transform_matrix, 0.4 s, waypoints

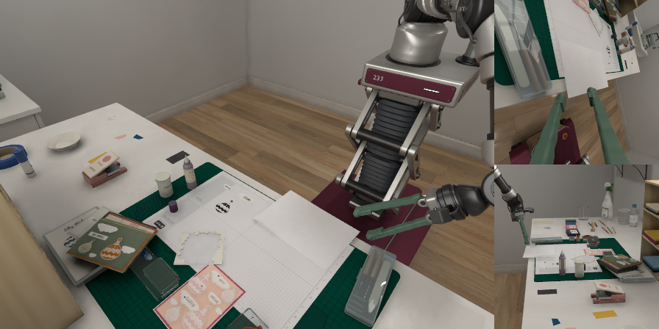R 635 164 43, 24 -72 -65, 0 -68 74, 45. Camera 1156 285 557, -58 -55 -59, -68 73 -2
matrix: 0.970 -0.003 0.245 0.635 0.179 -0.675 -0.716 0.164 0.167 0.738 -0.654 0.043; gripper: 0.045

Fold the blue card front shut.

matrix: 0.969 -0.003 0.247 0.633 0.180 -0.675 -0.715 0.142 0.169 0.737 -0.654 0.010
